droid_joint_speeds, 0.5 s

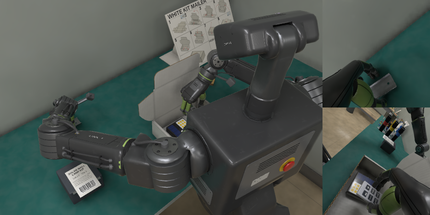R joints 37 36 -40 112 79 -86 -41, 377 -93 112, -1 0 -100, -9 100 0, 35, tips 15 17 124, 23 68 124, 7 66 125, -11 43 56, -22 42 51. L joints 76 40 -108 60 61 -33 54, 644 338 14, 1 -1 -100, -99 -17 -1, 57, tips 15 -9 125, 24 -80 126, 6 -82 125, -10 -40 66, -21 -39 60. Torso joints 432. Base. Camera -295 423 989, 61 -34 -71, -49 -87 0

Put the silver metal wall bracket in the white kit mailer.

[-0.18, -0.07, -0.13, -0.20, -0.17, 0.22, -0.26, 0.79, -0.001, -0.022, 0.007, 0.000, 0.006, 0.001, 0.001, 0.016, 0.008, 0.000, 0.000, 0.000, 0.000, 0.000, 0.000, 0.00, 0.00, 0.00, 0.00, 0.00, 0.00, 0.00, 0.44, 0.000, 0.008, -0.002, 0.000, 0.009, -0.001, 0.001, -0.006, -0.001, 0.000, 0.000, 0.000, 0.000, 0.000, 0.000, 0.000, 0.000, 0.000, 0.000]
